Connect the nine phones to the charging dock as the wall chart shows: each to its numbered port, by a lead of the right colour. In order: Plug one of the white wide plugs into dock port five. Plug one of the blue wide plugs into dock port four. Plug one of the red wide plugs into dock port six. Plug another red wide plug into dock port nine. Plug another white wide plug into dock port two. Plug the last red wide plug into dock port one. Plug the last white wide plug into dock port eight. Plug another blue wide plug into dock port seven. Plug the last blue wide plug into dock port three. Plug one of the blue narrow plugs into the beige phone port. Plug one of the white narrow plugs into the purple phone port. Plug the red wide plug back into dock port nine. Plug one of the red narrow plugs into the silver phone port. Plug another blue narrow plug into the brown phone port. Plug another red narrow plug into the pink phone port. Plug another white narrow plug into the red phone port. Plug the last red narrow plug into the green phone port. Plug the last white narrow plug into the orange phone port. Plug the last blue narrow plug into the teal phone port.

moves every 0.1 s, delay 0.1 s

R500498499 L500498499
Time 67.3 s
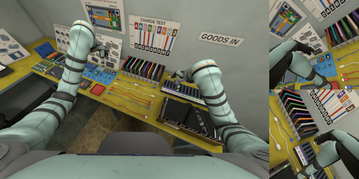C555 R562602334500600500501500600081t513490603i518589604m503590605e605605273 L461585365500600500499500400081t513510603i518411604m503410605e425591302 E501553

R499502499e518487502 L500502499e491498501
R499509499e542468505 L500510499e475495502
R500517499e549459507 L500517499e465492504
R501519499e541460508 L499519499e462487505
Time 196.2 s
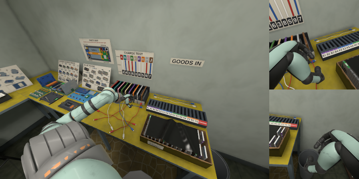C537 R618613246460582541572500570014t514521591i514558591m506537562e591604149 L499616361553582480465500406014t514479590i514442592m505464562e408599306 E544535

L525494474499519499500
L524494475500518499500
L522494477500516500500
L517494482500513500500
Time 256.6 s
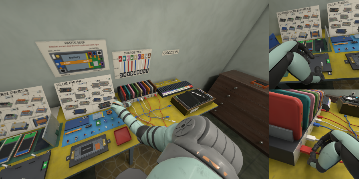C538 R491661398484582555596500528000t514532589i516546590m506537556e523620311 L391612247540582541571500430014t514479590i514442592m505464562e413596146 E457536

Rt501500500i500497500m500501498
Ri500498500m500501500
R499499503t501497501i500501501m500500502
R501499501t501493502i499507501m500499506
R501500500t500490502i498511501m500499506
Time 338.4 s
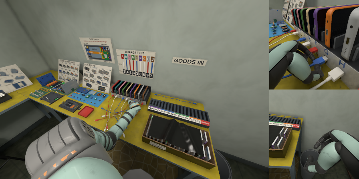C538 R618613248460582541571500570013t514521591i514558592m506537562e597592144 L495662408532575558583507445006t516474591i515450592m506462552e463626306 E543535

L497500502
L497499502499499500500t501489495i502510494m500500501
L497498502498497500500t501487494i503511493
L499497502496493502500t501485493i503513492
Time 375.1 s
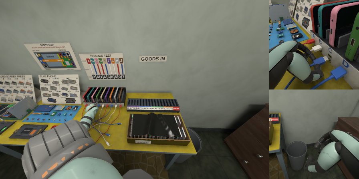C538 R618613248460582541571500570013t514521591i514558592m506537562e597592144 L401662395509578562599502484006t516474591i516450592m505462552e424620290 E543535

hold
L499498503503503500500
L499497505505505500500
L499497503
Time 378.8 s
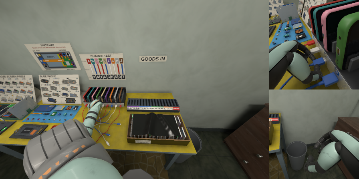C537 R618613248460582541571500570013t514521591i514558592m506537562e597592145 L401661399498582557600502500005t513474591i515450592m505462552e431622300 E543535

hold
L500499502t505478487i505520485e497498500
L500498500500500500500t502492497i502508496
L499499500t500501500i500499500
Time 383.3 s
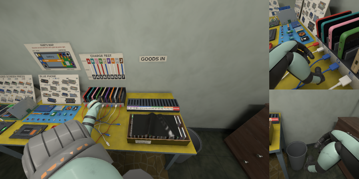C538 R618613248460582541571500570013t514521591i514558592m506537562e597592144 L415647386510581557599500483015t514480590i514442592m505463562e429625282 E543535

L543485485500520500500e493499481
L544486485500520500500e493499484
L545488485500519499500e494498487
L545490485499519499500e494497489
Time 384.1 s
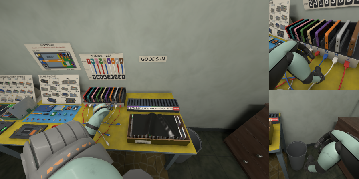C538 R618613248460582541571500570013t514521591i514558592m506537562e597592144 L454638373538582543574501432014t514479590i514442592m505463562e425624272 E543535

L547497485499520499500
L546497485499520499500
L546497486500520500500
L546497486500520500500e498499512
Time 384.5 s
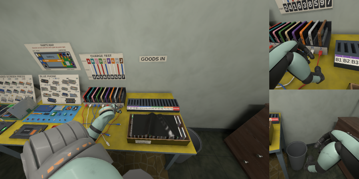C538 R618613248460582541571500570013t514521591i514558592m506537562e597592144 L475637366549582530552501414014t514479590i514442592m505463562e425623274 E543535

L546497485500520499500e499499516
L546497485499520499500e502500518
L546497486499519500500e505501520
L547497486500519500500e508500523
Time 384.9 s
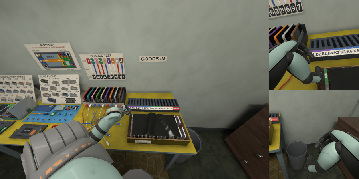C538 R618613248460582541571500570013t514521591i514558592m506537562e597592144 L495636359555582515525501403014t514479590i514442592m505463562e426624281 E543535

L547497485500520500500
L546496485500520500500
L547497486499520499500
L547497486499519499500
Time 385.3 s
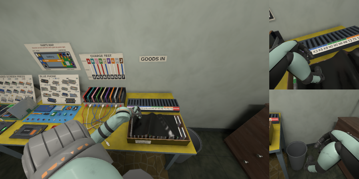C538 R618613248460582541571500570013t514521591i514558592m506537562e597592144 L516635352557582499497501400014t514479590i514442592m505463562e432624292 E543535

L546497486500519500500
L544496486500519500500
L540496487500517500500
L533497490500514500500
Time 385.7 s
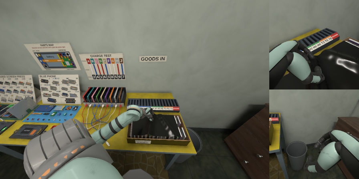C538 R618613248460582541571500570013t514521591i514558592m506537562e597592144 L534635346555582485472501404014t514479590i514442592m505463562e439624300 E543535

L525498492499511499500
L513498495499506499500
L503498498
hold
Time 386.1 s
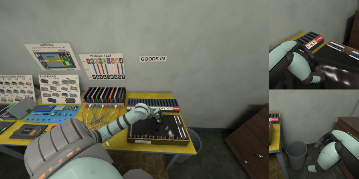C538 R618613248460582541571500570013t514521591i514558592m506537562e597592144 L545634342552582476458500409014t514479590i514442592m505463562e446624307 E543535

hold
hold
hold
hold
L498499500
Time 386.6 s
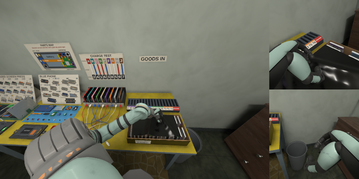C538 R618613248460582541571500570013t514521591i514558592m506537562e597592144 L545634342552582476457500410014t514479590i514442592m505463562e446624307 E543535

hold
hold
L499498500
hold
B498503504
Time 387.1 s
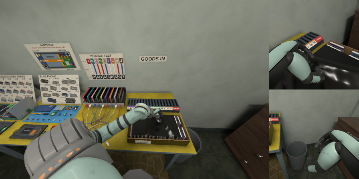C538 R618613248460582541571500570013t514521591i514558592m506537562e597592144 L545634342552582476457500410014t514479590i514442592m505463562e446624307 E543535

B493512514
B486524528
B479535541
B474543551
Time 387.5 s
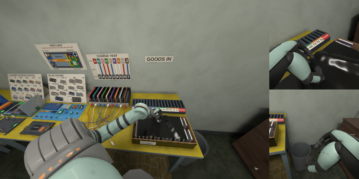C537 R616614248459582541571500570013t514521591i514558592m506537562e594592143 L543634343551582476458500409014t514479590i514442592m505463562e446624308 E543535

B470548558
B469550560
B470548558
B474543552
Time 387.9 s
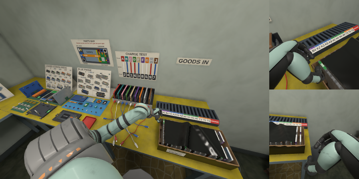C538 R618613247460582540571500570013t514521591i514558592m506537562e599592140 L545634342552582476457500410014t514479590i514442592m505463562e451623306 E543535

B479535543
B486524529
B493512514
hold
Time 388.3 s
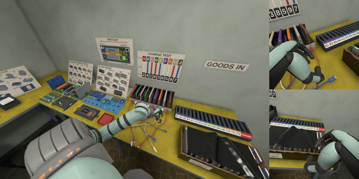C538 R619612247460582540571500570013t514521591i514558592m506537562e600592143 L546634342553582476457500410014t514479590i514442592m505463562e449624306 E543535

hold
hold
hold
hold
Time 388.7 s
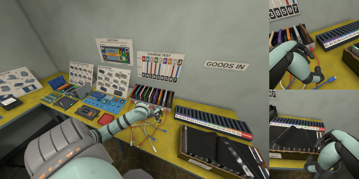C537 R617613248460582541571500570013t514521591i514558592m506537562e596592145 L544634343552582476457500410014t514479590i514442592m505463562e445624307 E543535

hold
hold
hold
hold
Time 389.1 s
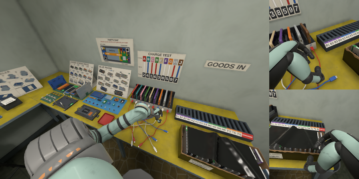C538 R618613248460582541571500570013t514521591i514558592m506537562e597592144 L545634342552582476457500410014t514479590i514442592m505463562e447624307 E543535

L500508499i500501500
L499518499t500499499i500502499
L499526499t500493498i501508497m500500499
L499532499t500499499i500502499m500500501
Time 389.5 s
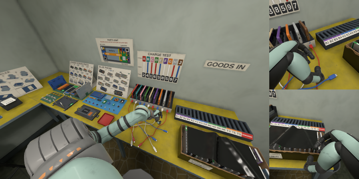C538 R618613248460582541571500570013t514521591i514558592m506537562e597592144 L545640342552582476457500410012t514478590i514443591m505463562e445624305 E543535

L500532499t501493498i501506498m500500499
L500529499t500502501i499497501m500500501
L500524499
L499518499
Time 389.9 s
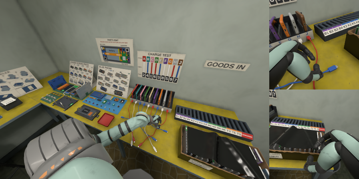C538 R618613248460582541571500570013t514521591i514558592m506537562e597592144 L545655342552582476457500410008t514475590i515446591m505464562e445626300 E543535

L499510499i500499501
hold
hold
hold
L499498500500501500500
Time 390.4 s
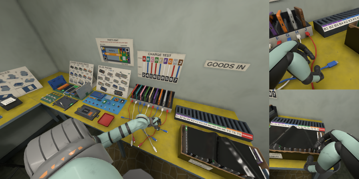C538 R618613248460582541571500570013t514521591i514558592m506537562e597592144 L545658342552582476457500410010t514477590i515444591m505464563e445626300 E543535

L500499499
L508504495500499500500
L516510492500497500500
L518513491500497500500
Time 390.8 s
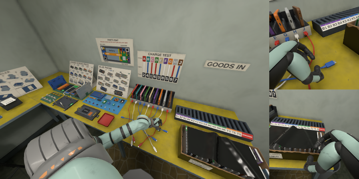C538 R618613248460582541571500570013t514521591i514558592m506537562e597592144 L548660341552582476458500409010t514477590i515445591m505464563e447627299 E543535

L516515491500497500500
L510513494
L504510497
L500505499
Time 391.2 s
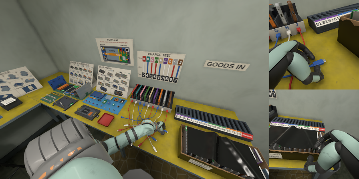C538 R618613248460582541571500570013t514521591i514558592m506537562e597592144 L554667338552582478461500408010t514477590i515445591m505464563e454630294 E543535

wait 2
Lt500500501
Lt500498501i500502501
Lt500496500i500504500
Lt500496500i500505500
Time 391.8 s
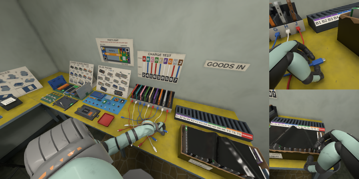C538 R618613248460582541571500570013t514521591i514558592m506537562e597592144 L554667338553582478461500408009t515476590i515445592m505464563e455630294 E543535

Lt500496500i501505500
Li501505500
Li500505500
Lt499499499i500503499
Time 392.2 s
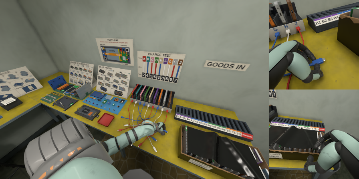C538 R618613248460582541571500570013t514521591i514558592m506537562e597592144 L554667338553582478461500408003t515473590i516450592m505464563e455630294 E543535

Lt500492496i501509495m500500498
Lt501485491i503514490m500500497
Lt502482490i504517489
Lm500500497
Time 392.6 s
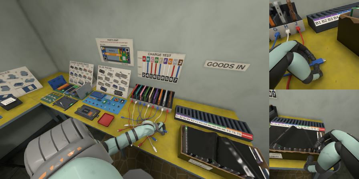C538 R618613248460582541571500570013t514521591i514558592m506537562e597592144 L554667338553582478461500408002t515472590i515451591m505463560e455630294 E543535

L498496500m500500497
L498492500
L497486501t501484491i503515490m500500497
L495483502t501488494i503511493
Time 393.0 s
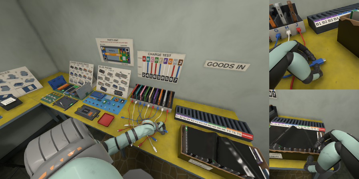C538 R618613248460582541571500570013t514521591i514558592m506537562e597592144 L554664338553582478461500408002t515472590i515452592m506463557e454630294 E543535

L493481502t500492496i501508495m500500497
L492482503i502508495
L494489502m500500498
Lm500499498
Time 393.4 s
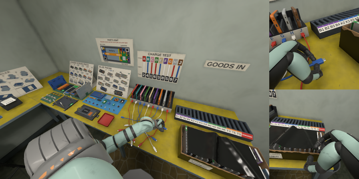C538 R618613248460582541571500570013t514521591i514558592m506537562e597592144 L551658339553582478461500408002t515472590i516452592m506463554e452629295 E543535

L499498500
hold
hold
hold
L488497496497497501500
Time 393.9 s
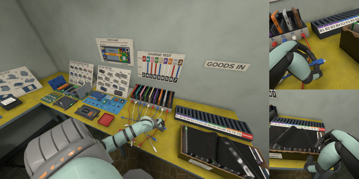C538 R618613248460582541571500570013t514521591i514558592m506537562e597592144 L551658339553582478461500408003t515472590i516452592m506462553e452629295 E543535

L475495493493493502500
L467494491490490502500t501491496i501509495
L464493490489488503500t501489495i501511494
L463493490488487503500t502488493i502512492e483500480
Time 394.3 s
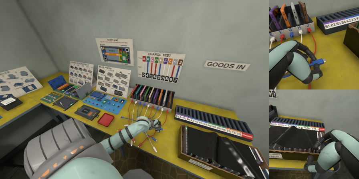C538 R618613248460582541571500570013t514521591i514558592m506537562e597592144 L540656336553581475472488405003t515472590i516452592m506462553e445630287 E543535

L463494491487487502500t502486493i502514491
L462494493487487501500t503484491i503515489
L461494495487487501500t502482490i504516489
L462494498487487501500
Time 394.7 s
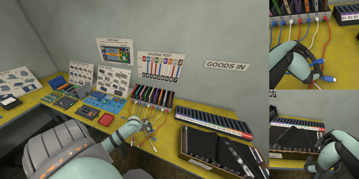C538 R618613248460582541571500570013t514521591i514558592m506537562e597592144 L527654333556577471489472405003t515472590i515452592m506462553e439629281 E543535

L462494501487487500500
L461494503486488499500i504517488
L461494505487488498500
L462494508487487497500
